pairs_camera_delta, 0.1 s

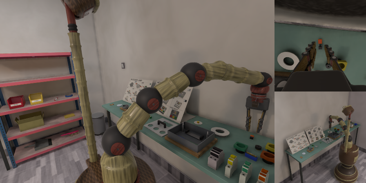R 667 208 754, 6 97 23, 70 12 -70, 30. Base. Camera 484, -7 -97 -23

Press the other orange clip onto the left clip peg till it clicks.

position x=-1 y=+17 z=+2 rotation rx=+0.0 ry=+0.5 rz=+0.2 | base forward=+0 left=+0 turn_left=+0.0
